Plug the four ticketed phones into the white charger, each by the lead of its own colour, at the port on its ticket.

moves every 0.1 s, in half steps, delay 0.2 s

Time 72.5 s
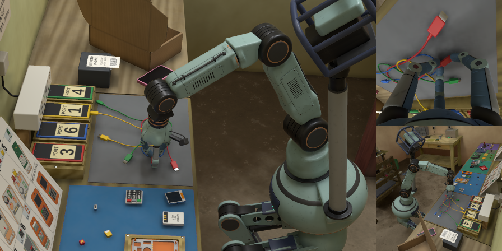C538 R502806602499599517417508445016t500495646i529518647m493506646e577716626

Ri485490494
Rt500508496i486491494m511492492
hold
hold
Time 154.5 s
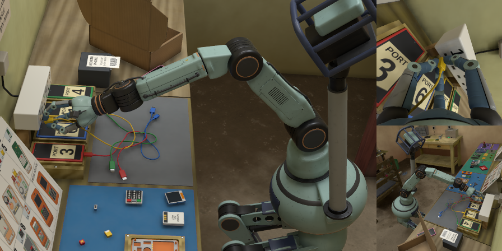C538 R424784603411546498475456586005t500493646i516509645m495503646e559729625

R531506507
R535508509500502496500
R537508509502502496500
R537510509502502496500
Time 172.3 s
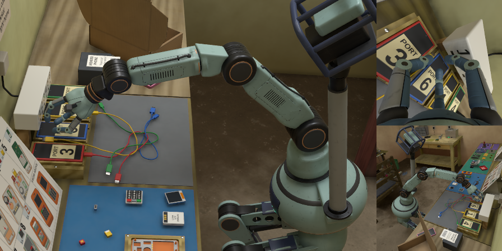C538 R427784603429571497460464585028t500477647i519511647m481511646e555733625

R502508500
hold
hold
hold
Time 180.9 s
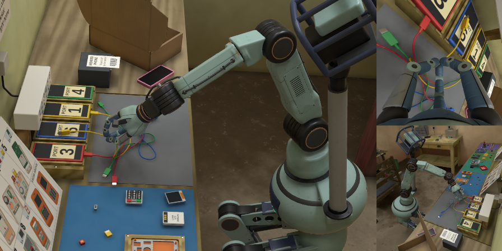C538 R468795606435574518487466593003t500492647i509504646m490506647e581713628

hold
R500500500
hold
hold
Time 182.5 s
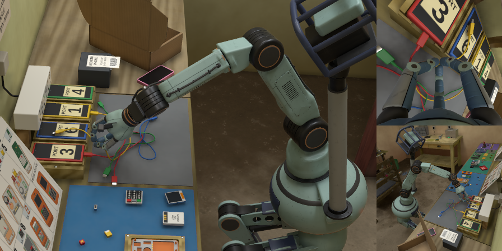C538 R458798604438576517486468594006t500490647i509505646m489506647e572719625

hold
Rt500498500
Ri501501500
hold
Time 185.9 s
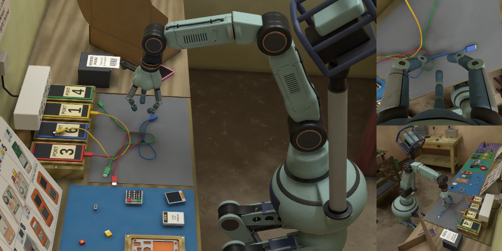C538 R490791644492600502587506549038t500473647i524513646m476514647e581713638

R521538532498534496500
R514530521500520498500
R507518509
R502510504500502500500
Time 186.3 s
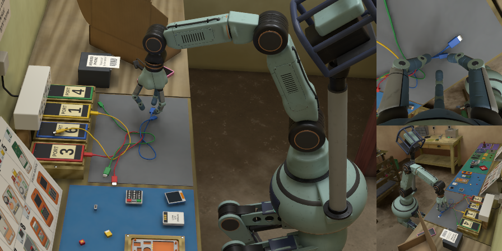C538 R497799654500600499599500517038t500473647i524513646m476514647e579714640

hold
hold
hold
R500500496498506502500t500494500i505503500m495503500
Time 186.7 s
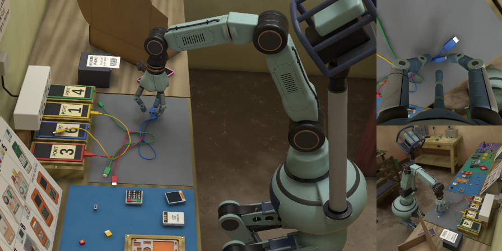C538 R498801655500600499599500513038t500473647i524513646m476514647e579714641

R499500492492514503500
R499498488488518505500
R499498484487522507500
R501498486487522507500
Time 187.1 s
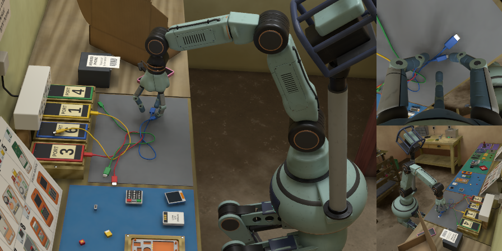C538 R497801654498600496600502506047t500468647i527516647m473516647e580713641

R499500490491516507500
R499500494494508504500
hold
hold
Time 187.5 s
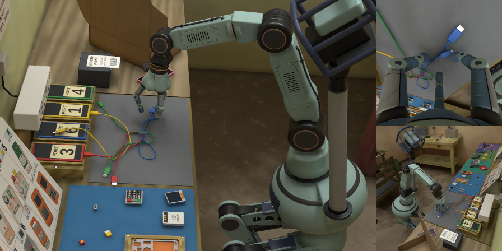C538 R497801651492599489599507492050t500467647i528516647m472517647e583712641

R500506500
R500514498
R500516498
R500516500500502500500
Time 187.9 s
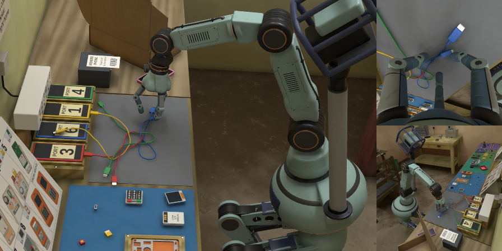C538 R497802651492599488599507492050t500467647i528516647m472517647e583712641

R502514500
R502512500
R500508502
R500504502
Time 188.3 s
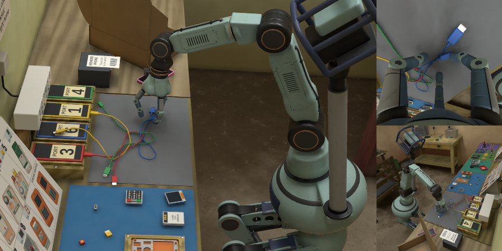C538 R497805651492599488599507491050t500467647i528516647m472517647e582712641

R502504502
R502504502
R500506502
R500506502
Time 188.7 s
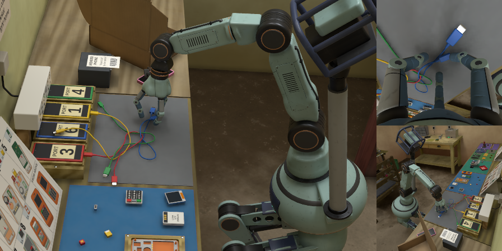C538 R498806651492599488599507491049t500467647i528516646m472517647e582713641

R500506500i501500501
hold
hold
hold
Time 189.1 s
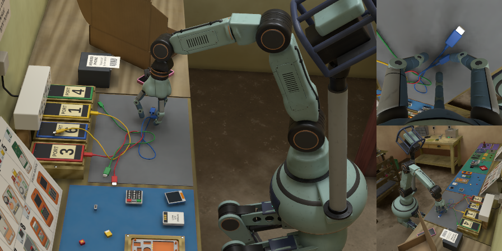C538 R498807651492599488599507491049t500467647i528516646m472517647e582713641

hold
Rt500505500i502500501m505497500
Rt500506500i501500501
Rt500506500m505497500
Rt500506500m505497500
Rt500506500m505497500
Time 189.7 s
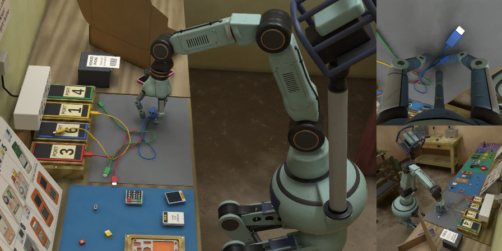C538 R498807651492599488599507491043t500472647i528516646m475514647e582713641

Rt500506500m505497500
Rt500506500m505497500
Rt500506500m505497500
Rt500506500m505497500
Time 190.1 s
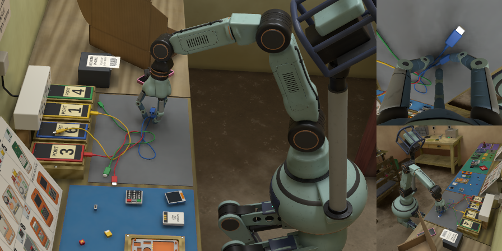C538 R498807651492599488599507491034t500480647i528516646m481511647e582713641

Rt500506500m505497500
Rt500506500m505497500
Rt500506500m505497500
Rt500501499m505497499
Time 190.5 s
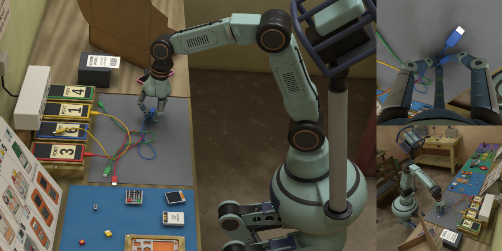C538 R498807651492599488599507491025t500487647i528516646m487508647e582713641

Rm506497499
Rm505497500
Rt500501500m501500500
Rt500503499i499499500m502499498
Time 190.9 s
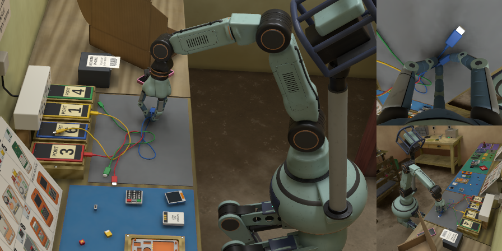C538 R498807651492599488599507491020t500488647i528516646m492505647e582713641

Ri498499500
Rt500503499
hold
hold
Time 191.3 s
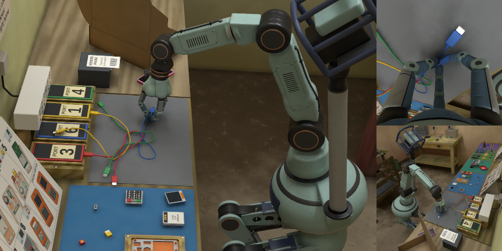C538 R498807651492599488599507491019t500488647i528516646m492504647e582713641

Rt500504498i497498500m504498498
R500500498t500507496i493495498m508495495
R500498498t500509495i489493497m511493493
R500496500
R500498500500500500500
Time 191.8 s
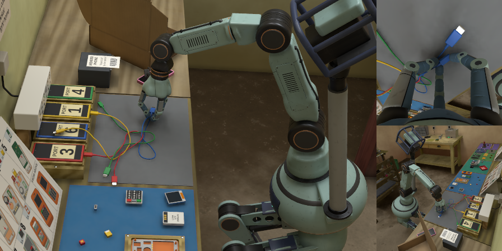C538 R498807651492599488599507491016t500490646i526515645m493505646e582713641

Rt500505498i494497498m507495496
hold
hold
R498494498500496500500
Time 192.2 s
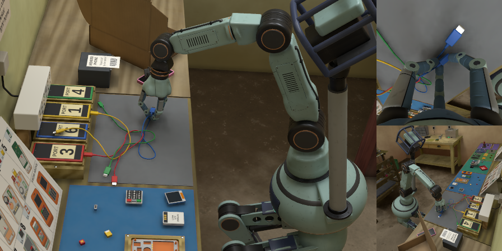C538 R498806651492599488599507491015t500490646i526514646m493504646e582712641

R496488496500490500500
R491484491502478502500
R487480485502466504500
R482480479504456506500
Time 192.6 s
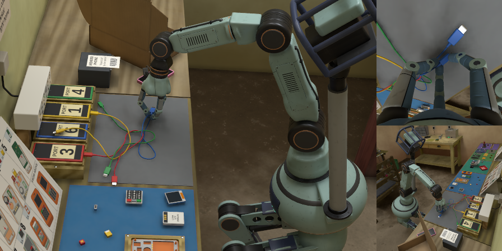C538 R497804651492599488600507497015t500490646i526514646m493504646e582713641

R480482476505448508500
R478486474505442510500
R476490474507442511500t500506497i493497497m508495495
R476494472509444513500t500507497i492496497m509494495
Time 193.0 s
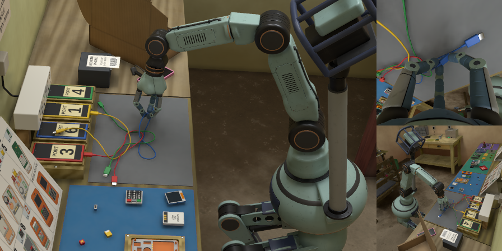C538 R493800646492599489594512532015t500490646i526514646m493504646e581713640

R477496470509444517500t500508496i491495497m510493494
R475496470510444519500
R475496470512446519500
R475498470514448521500
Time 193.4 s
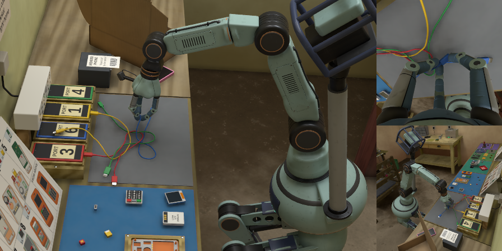C538 R487799640485598491569517570015t500491646i526514646m494504646e580713639

R475500470514448521500
R475500470516448521500
R473500468518450523500
R473502468520450522500
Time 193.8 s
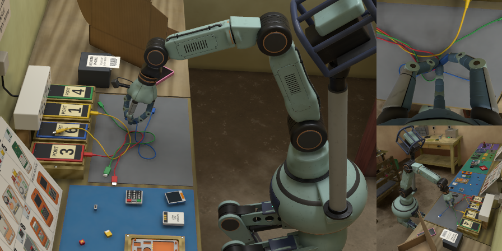C538 R482799633474596493533516593015t500491646i526514646m494504646e581713637

R473502468522450522500
R471504470524452522500
R471506470524454522500
R467508469526454524500t500506497i492496497m509494495
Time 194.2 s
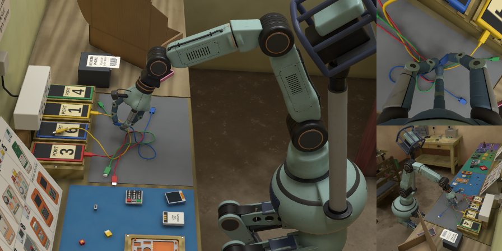C538 R475799626461592495493502600015t500491646i525514646m494504646e581713636

R461508469526456524500t500507497i491495497
R459510471522466518500m510493494
R462510477517476515500t500508496
R471508486511484511500t500505498i494497498m507495496
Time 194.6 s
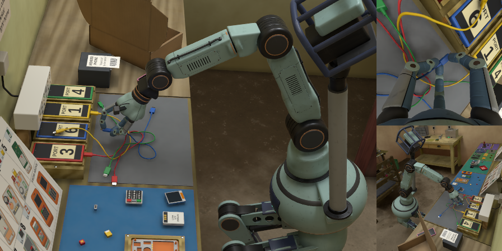C538 R467800620447585497462480590015t500491646i526514646m494504646e580714634

R481504494
R492502497
R498500498500500500500m508495496
R500500500
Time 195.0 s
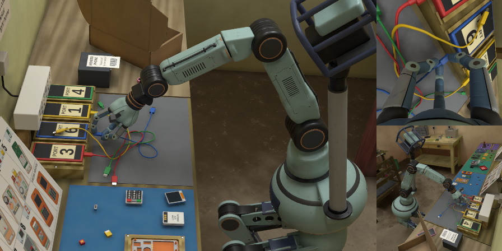C538 R461802617443582497455472585015t500491646i526514646m493504646e576716632

hold
hold
R498500500
R494500501
R490500501
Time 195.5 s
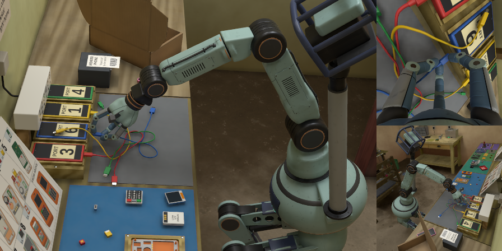C538 R461802617443582497455471584015t500491646i526514646m493504647e575716632

R488500501
R490498501
R492498501
R494500499
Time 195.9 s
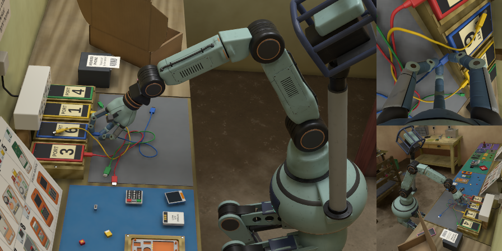C538 R459802617443582497455472585015t500491646i526514646m493504647e574717632

R494500499500500502500
R494500501
R494500501t500507497i493496497m509494495
hold
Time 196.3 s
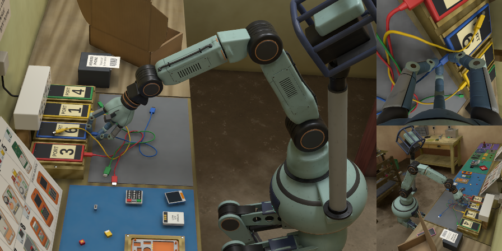C538 R458802617443582497455471585015t500491646i525514646m493504647e573718632

Rt500508496i492496497m510494494
Rt500509496i491495497m511494494
Ri490495496m512493493
hold
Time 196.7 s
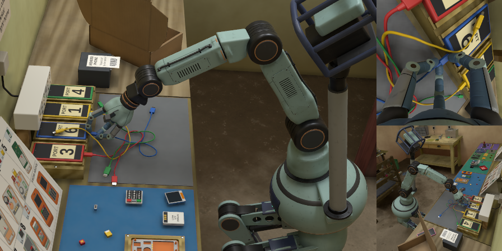C538 R457802617442582497455471585015t500491646i525514646m493504646e572718632

R498498498500500496500
R498496498501500492500
R496496500501500490500
R496496500501500488500
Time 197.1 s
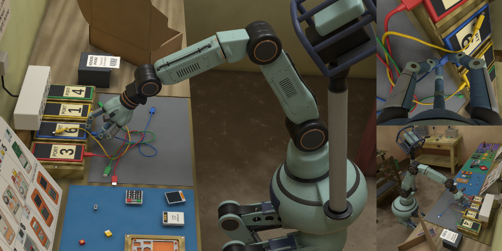C538 R457802617444583497454472585014t500491647i525514646m493504646e572718632

R496496500501500488500
R494496501499500490500
R494496501499500492500
R494498501
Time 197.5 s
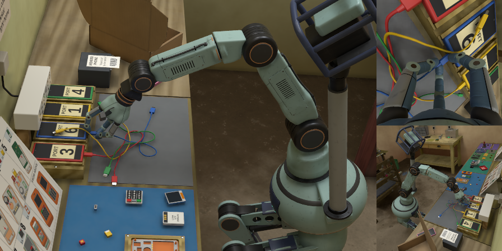C538 R457801617452587498452475584014t500491647i525514646m493504646e569720631

hold
R494500501
hold
R494500501500500500500
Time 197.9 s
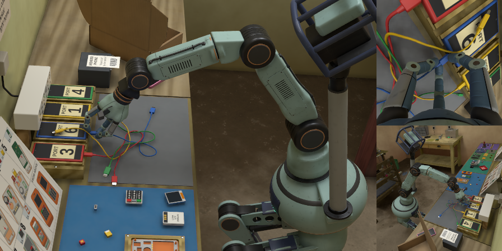C538 R457800617454589498451477584014t500491647i525514646m493503646e568721631

hold
hold
R496500498500500504500t500509495m512494493
R498500498501500508500t500505497i490495498m507497496
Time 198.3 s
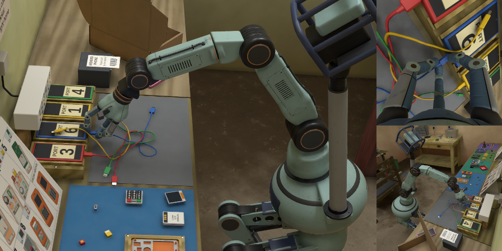C538 R457800617454589498451477584014t500490647i525514646m493503646e568721631

R498500498499500516500t500498499i490494500m498502499
R498498500498500524500t500493500m493505500
R502500502498500528500t500493500i490494499m493506500
R504500502499500530500i490495498m494506501
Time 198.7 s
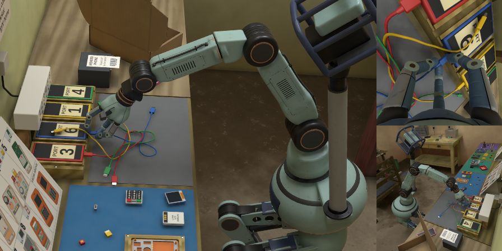C538 R456800617447585498453473584015t500488646i522513648m491503646e570720632

R504502502498502526500t500497500i492496498m497502501
R504502498500500518500t500504500i498499499m503498500
R504502498i501501500
R504500500500500502500t500505500i502501500m505497500
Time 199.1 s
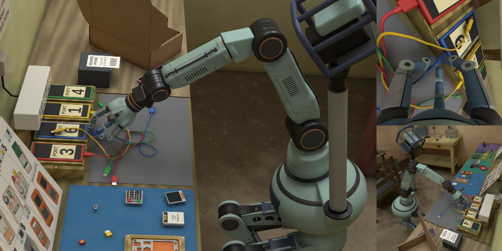C538 R456800617431572497460465585018t500482647i513508646m485509647e576716632

Rt500505500m504497500
R502500500t500505500m504497500
Rt500505500m505497500
Rt500502499i498499499m503498498
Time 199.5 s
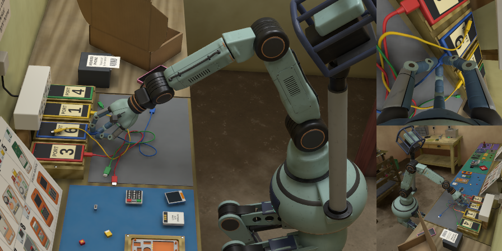C538 R457800617429571497461464585010t500488647i514508646m490506647e577715633

Rt500506497i493496497m508495495
Ri492496497
R500502500t500506497
R500502500t500508496i491495496m510494494
